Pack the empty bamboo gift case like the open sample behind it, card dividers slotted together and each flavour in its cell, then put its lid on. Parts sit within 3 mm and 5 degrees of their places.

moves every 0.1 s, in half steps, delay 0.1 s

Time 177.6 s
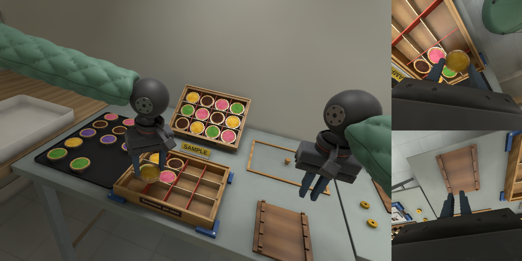C533 R576597340500600500405500532014e605577223 L482611363500600500410500457056e356532367

L513546487
L500542497
L497528500
L499510498
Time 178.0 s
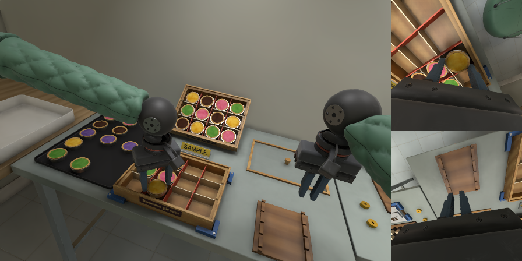C533 R576597340500600500405500532014e605577223 L485621361500600500410500456056e362536368

L499500496
hold
hold
L497498500500500500510
L497498500500500500504
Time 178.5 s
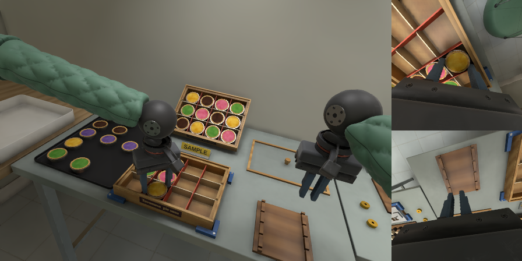C533 R576597340500600500405500532014e605577222 L485621360500600500410500457056e362537369

hold
hold
hold
hold
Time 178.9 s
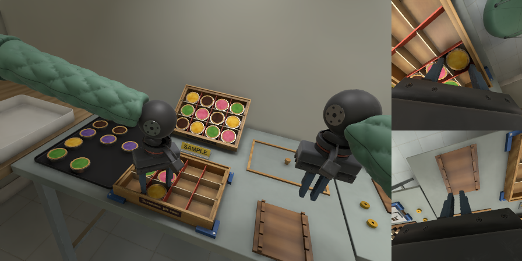C533 R576597340500600500405500532014e605577223 L485622360500600500410500457060e362537369

hold
L494474505
L487454518
L469456545e475486497
L451476570501500502504e461500503
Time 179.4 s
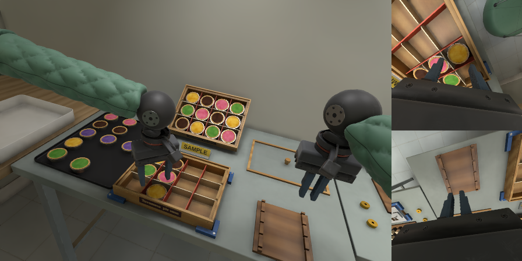C533 R576597340500600500405500532014e605577223 L484616363500600500410500457060e360535368

L444488583e457514507
L442496587e455522508
L444498586e459522507
L444496586502498499500e461520506
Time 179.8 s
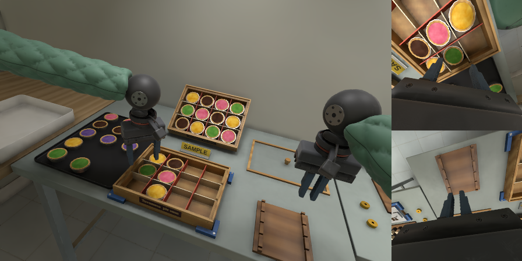C533 R576597340500600500405500532014e605577223 L472614382500600500410500457064e349536369

L444498583e465520505
L441500586e471522505
L442498587e477524506
L442498587e478524505
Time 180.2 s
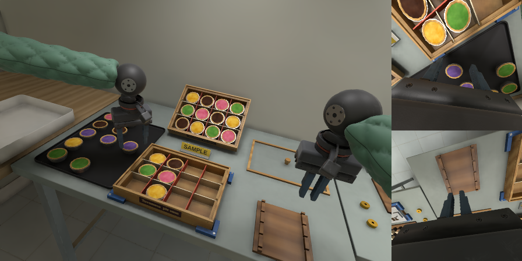C533 R576597340500600500405500532014e605577222 L460615401500600500410500456064e339539369

L444498583e484524505
L444498583e487524506
L445500582e492524506
L451508573e498526507
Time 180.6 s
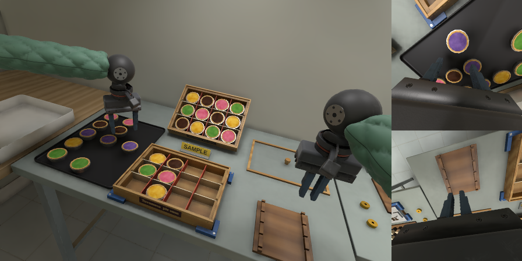C533 R576597340500600500405500532014e605577222 L448615419500600500410500456064e332542370

L459518558e503526507
L471526541
L482528522
L493522508
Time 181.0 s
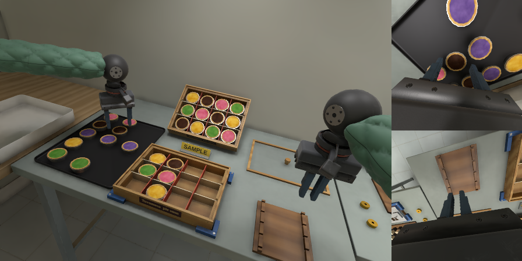C533 R576597340500600500405500532014e605577222 L440620431500600500410500456064e330546370

L497510500
hold
hold
hold
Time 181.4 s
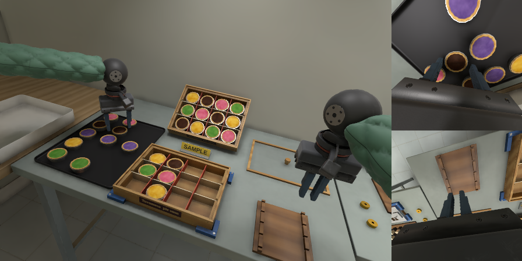C533 R576597340500600500405500532014e605577222 L440622432500600500410500456064e329549371

L499504498
L499510498
L499510498
L499506498
L499504498
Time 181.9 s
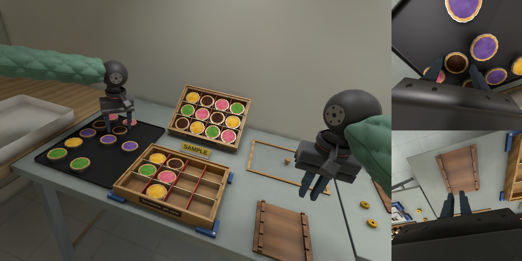C533 R576597340500600500405500532014e605577222 L440624432500600500410500456064e329550371

L497500497
hold
L499496498500500500497
hold
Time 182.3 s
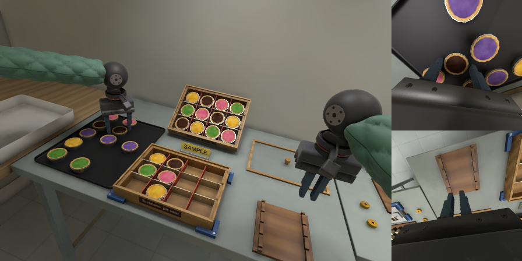C533 R576597340500600500405500532014e605577222 L440625432500600500410500456064e329550371

hold
L497496497500500500497
hold
L499496498500500500497
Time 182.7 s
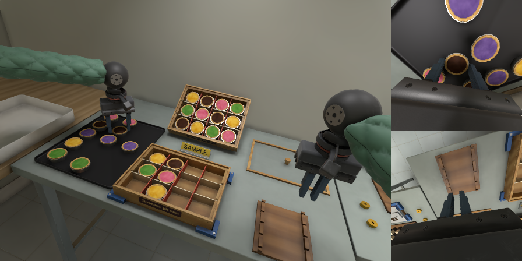C533 R576597340500600500405500532014e605577222 L440625432500600500410500456058e330550371

L499498498
hold
hold
hold
L497472497
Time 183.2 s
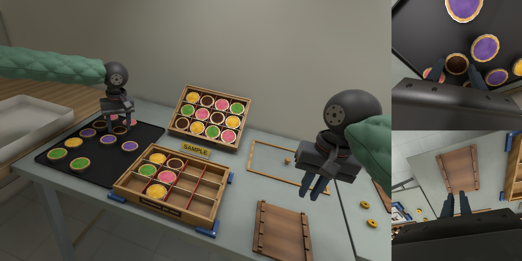C533 R576597340500600500405500532014e605577222 L440625432500600500410500456056e330550371

L501444494e513480497
L518424481e523464494
L538424462
L558448441
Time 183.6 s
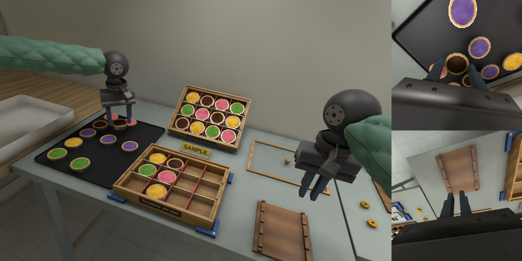C533 R576597340500600500405500532014e605577222 L443614429500600500410500456056e330545370

L572476427
L577496423e562492504
L578496422e567490503
L580496421e568494502
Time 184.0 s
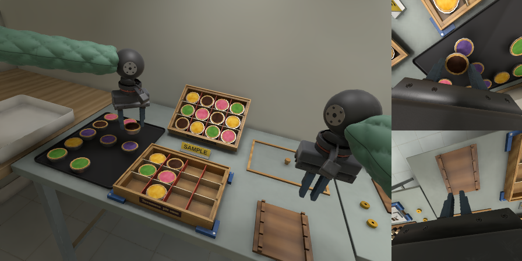C533 R576597340500600500405500532014e605577222 L458609414500600500410500456056e339540370

L581496419e571500502
L580498421e574500500
L578498422
L580498418
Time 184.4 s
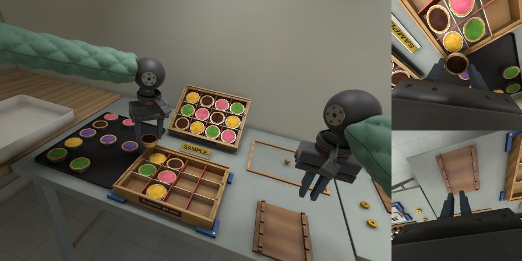C533 R576597340500600500405500532014e605577222 L476609397500600500410500456056e352537369

L578496422
L580496421e585500491
L578498422500502500500e587498487
L574504426e584504487
